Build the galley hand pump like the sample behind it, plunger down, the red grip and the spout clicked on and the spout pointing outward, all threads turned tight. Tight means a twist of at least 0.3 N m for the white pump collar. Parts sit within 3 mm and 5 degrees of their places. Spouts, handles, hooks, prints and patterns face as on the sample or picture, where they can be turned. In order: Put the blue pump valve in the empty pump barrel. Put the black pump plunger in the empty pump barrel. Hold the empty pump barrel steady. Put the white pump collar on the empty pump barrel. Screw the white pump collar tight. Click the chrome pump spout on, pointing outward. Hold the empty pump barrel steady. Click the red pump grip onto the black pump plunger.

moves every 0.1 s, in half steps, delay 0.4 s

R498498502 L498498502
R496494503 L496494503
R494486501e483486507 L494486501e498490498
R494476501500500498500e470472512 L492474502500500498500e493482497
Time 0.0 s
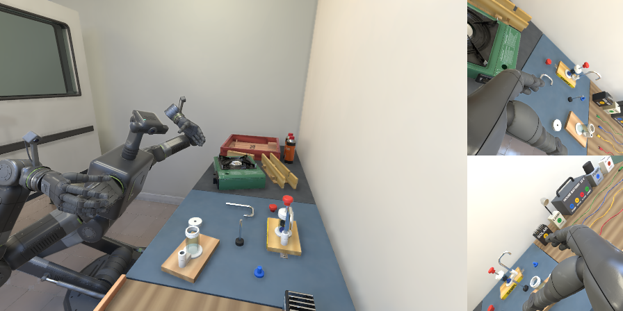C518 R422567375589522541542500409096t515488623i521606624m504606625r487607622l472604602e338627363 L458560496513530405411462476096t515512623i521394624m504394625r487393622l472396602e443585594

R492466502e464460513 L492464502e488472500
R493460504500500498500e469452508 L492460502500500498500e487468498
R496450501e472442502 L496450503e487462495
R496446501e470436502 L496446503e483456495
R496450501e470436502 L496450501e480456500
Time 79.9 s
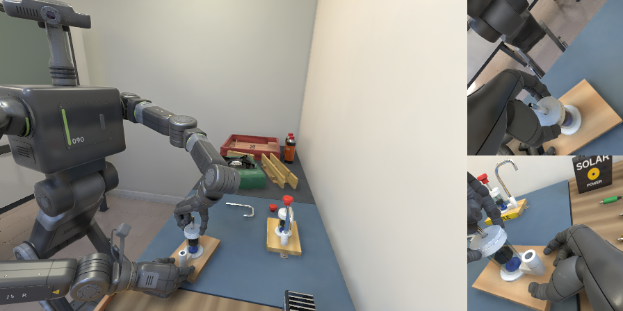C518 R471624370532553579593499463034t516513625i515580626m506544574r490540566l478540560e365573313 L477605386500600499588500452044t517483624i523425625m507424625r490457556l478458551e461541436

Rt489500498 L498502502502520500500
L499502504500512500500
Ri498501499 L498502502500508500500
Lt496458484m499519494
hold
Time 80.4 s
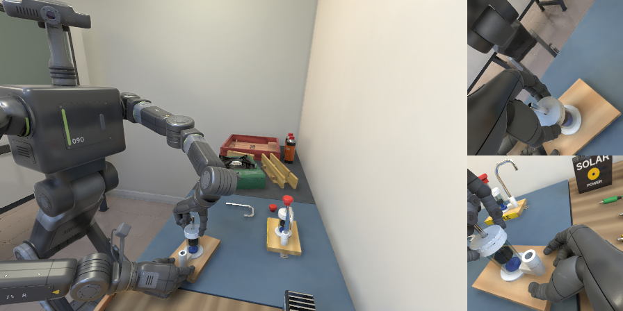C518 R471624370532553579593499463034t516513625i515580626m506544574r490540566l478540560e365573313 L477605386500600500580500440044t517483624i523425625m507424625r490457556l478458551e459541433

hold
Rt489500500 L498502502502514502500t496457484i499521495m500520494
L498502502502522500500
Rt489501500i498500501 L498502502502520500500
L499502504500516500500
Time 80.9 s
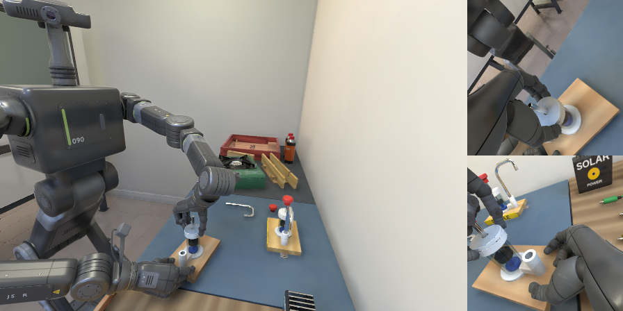C518 R471624370532553579593499463034t516513624i515581625m506544574r490540566l478540560e365574314 L477605386500600499578499438043t517483624i523425625m506424625r490457556l478458551e459541433

Lt492457484
Ri497500500 L499502504500508500500
hold
L498502502t490458484i499520495m501518494
hold
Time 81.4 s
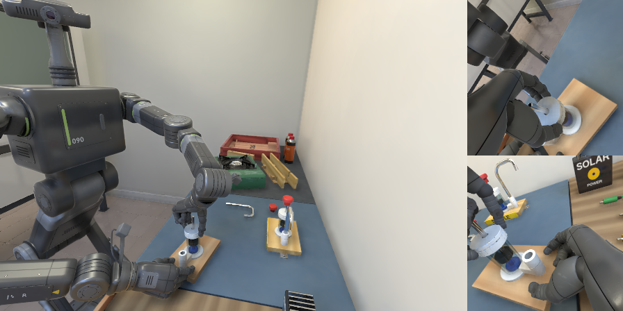C518 R471624370532553579593499463034t516513625i515580626m506544574r490540566l478540560e365573313 L477605386500600499571500429043t520483624i523425625m506425625r490457556l478458551e458540431

Rt489500499
hold
Lt495478495i500510498m500510497
L500500502t501500500i500501500m500501500
L500500502500502500500t500501500i500499500m500499500
Ri498500499 L502500502t499502500i500498500m500498500
L502498502500500500500t498501500i500498500m500498500
L502498502t498502500i500498500m500498500
L502492502t497509499i500492500m500492500r500500503l500501503
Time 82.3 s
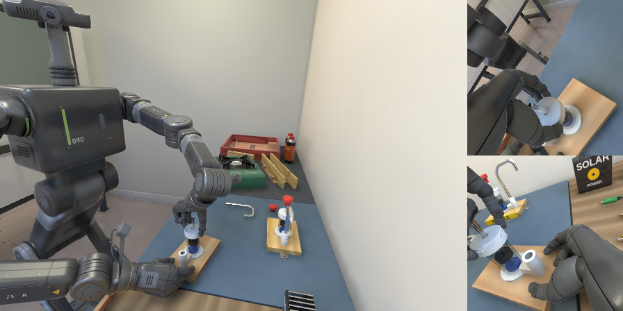C518 R471624370532553579593499463034t516513625i515580626m506544574r490540566l478540560e365574314 L477604386500600499570500429045t521484624i523424625m506424625r490457556l478458551e458540432

L500482502t496508500i500491500m500491500r500501504e505484505
L500466502t497505500i500493500m500493500r500502507l501502506e509474506
L501448504t498501500i500499500m500499500
Ri498499500 L501436504t499499500r500500504l500500503
L500432502t499499500r500500502l500500502
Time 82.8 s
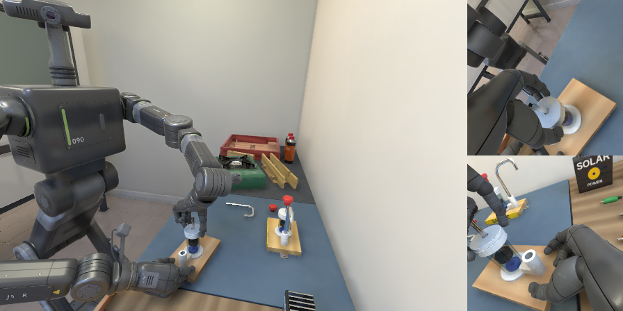C518 R471624370532553579593499463034t516513625i515581625m506544574r490540566l478540560e365573313 L477604386500600499570499429057t518490624i523418625m506418625r490458557l478459552e458540432

Rt489499499i498499501 L502442502r500500502l500500502e505460503
L500458502e502462500
L500474502r500500502
Ll501500501
hold
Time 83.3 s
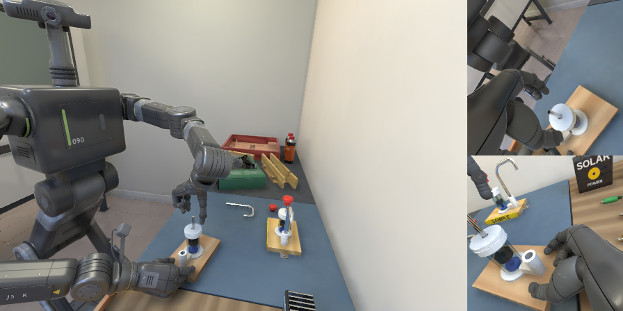C518 R471624370532553579593499463034t516513625i515581625m506544574r490540566l478540560e365573313 L477590386500600499570499429063t516492624i523414625m506414625r490459564l478460558e462533434

hold
Rt489501498i498501499
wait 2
Rt489501499
hold
L500498502
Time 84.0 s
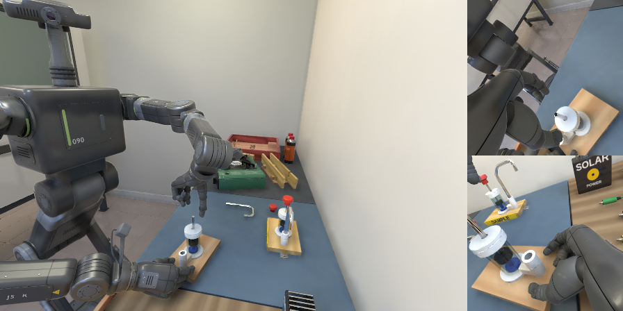C518 R471624370533553578593499462034t516513624i515580625m506544574r490540566l478540560e364574314 L477586386500600499570499429063t515492624i523415625m506414625r490459566l479461560e462527434

Rt489502499
Rt489502500
L500500502
Ri498501501 Lt499502501i499497501m500505499
Rt489502499 Lt500508501i497490501m499522490
Lt500515500i494484500m499535472
Ri498500500 Lt500517498i493484497m500534457
Lm501521464
Lt500506498m501507480
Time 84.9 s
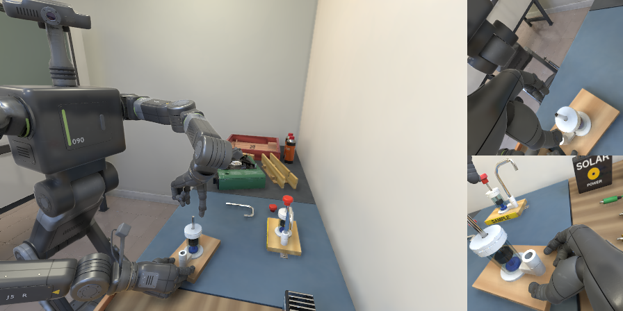C518 R471624370532553579593499463034t516514624i515581625m506544574r490540566l478540560e365574313 L477586386500600499570499429063t515493624i523414626m506415625r490459566l479461560e462527435

Lm501502493
Lm500500494
Ri498501499
Lt500493502i500508502
L506504509500492500500t500487502i500515502
